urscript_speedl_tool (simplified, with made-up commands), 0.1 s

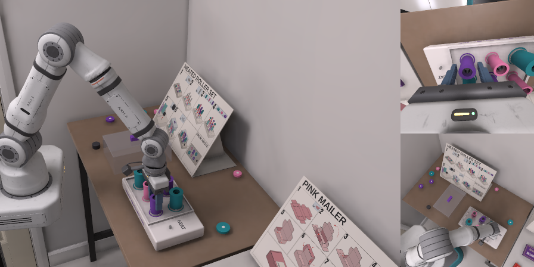R -90 989 1085, 1 100 0, -44 0 90, 49. Base. Camera 1085, 3 56 83, 100 -5 0

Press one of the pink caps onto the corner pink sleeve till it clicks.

speedl(in_tool([-0.009, 0.016, -0.183, 0.01, 0.01, -0.05]), a=5)
rq_move(142)
set_base([0.000, 0.000, 0.00])
